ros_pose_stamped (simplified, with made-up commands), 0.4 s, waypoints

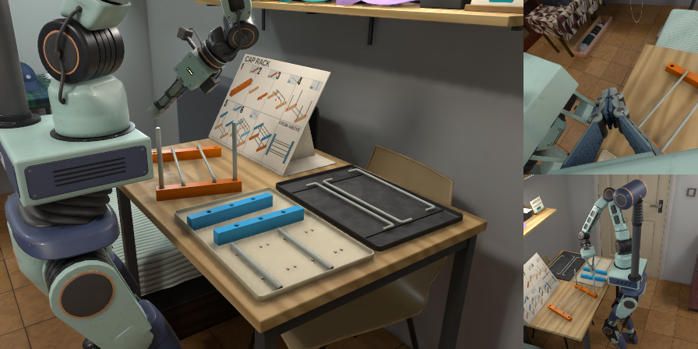R 214 145 228, -45 59 -67, 79 61 0, 0. Base. Camera -189 -873 498, 52 77 -37, 83 -56 0
pose: {position: {x: 0.2143, y: 0.1450, z: 0.2278}, orientation: {x: -0.403, y: -0.819, z: -0.181, w: 0.366}}
gripper: {position: 0.0000}
base: {forward: 0.0000, left: 0.0000, turn_left: 0.000}

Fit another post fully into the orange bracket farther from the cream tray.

pose: {position: {x: 0.2261, y: 0.1261, z: 0.2181}, orientation: {x: -0.428, y: -0.824, z: -0.141, w: 0.342}}
gripper: {position: 0.0240}
base: {forward: -0.0001, left: 0.0000, turn_left: 0.000}
